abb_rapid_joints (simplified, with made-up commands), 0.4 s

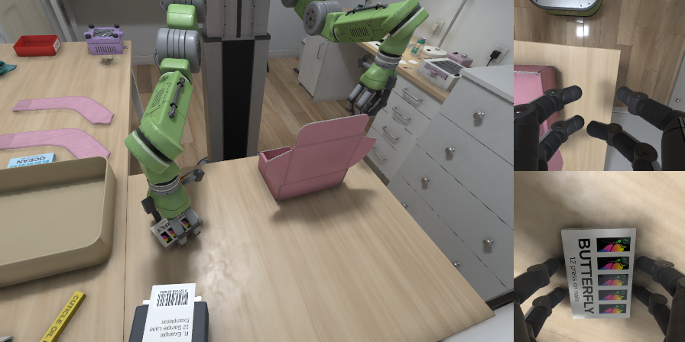R joints 18 29 24 36 35 -109 -9, 599 -362 15, 0 0 -100, 90 45 -1, 80, tips 18 -49 147, 18 46 147, -18 47 147, -18 -48 147. L joints 4 -26 90 48 58 -145 -35, 472 226 161, 0 0 -100, -2 100 0, 35, tips 18 25 147, 18 -26 146, -18 -25 146, -18 -5 136. Torso joints 740. Base. Camera 972 -339 566, -63 30 -71, 35 93 8
T_ROB_R: MoveAbsJ [17.6,29.2,24.2,36.0,34.7,-108.6,-9.2], v10, fine, tool0;
T_ROB_R: g_MoveTo 79.7;
T_ROB_R: Set_thumb [18.4,-49.3,146.8];
T_ROB_R: Set_index [18.4,46.4,146.6];
T_ROB_R: Set_middle [-18.4,47.4,146.8];
T_ROB_R: Set_ring [-18.4,-47.8,147.0];
T_ROB_L: MoveAbsJ [4.2,-26.3,90.5,47.6,57.9,-145.1,-35.2], v10, fine, tool0;
T_ROB_L: g_MoveTo 35.4;
T_ROB_L: Set_thumb [18.4,25.2,147.1];
T_ROB_L: Set_index [18.4,-26.2,146.3];
T_ROB_L: Set_middle [-18.4,-24.5,146.3];
T_ROB_L: Set_ring [-18.4,-5.4,136.0];
Set_torso [740.0];
Set_base [0.0,0.0,0.0];

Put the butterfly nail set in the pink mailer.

T_ROB_R: MoveAbsJ [17.5,29.3,24.1,35.9,34.6,-108.4,-9.2], v10, fine, tool0;
T_ROB_R: g_MoveTo 71.6;
T_ROB_R: Set_thumb [18.4,-44.8,146.8];
T_ROB_R: Set_index [18.4,41.9,146.7];
T_ROB_R: Set_middle [-18.4,42.5,146.8];
T_ROB_R: Set_ring [-18.4,-43.3,147.0];
T_ROB_L: MoveAbsJ [4.2,-26.3,90.4,47.5,57.9,-145.1,-35.2], v10, fine, tool0;
T_ROB_L: g_MoveTo 35.7;
T_ROB_L: Set_thumb [18.5,25.1,147.1];
T_ROB_L: Set_index [18.4,-26.9,145.9];
T_ROB_L: Set_middle [-18.4,-24.0,146.3];
T_ROB_L: Set_ring [-18.4,-4.8,136.3];
Set_base [0.0,-0.1,0.0];
